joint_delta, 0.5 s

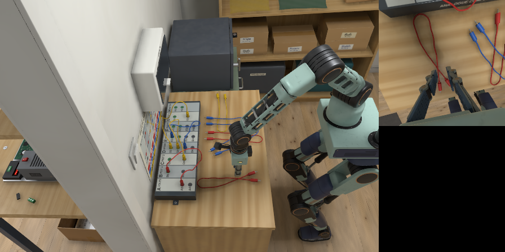R joints -43 39 -21 106 11 40 13, 467 185 836, 2 -11 -99, 8 -99 11, 28. Torso joints 329. Base. Camera 506 942 2005, 12 -65 -75, -99 -7 -10

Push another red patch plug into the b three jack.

R594653566252476883376500 B500500500
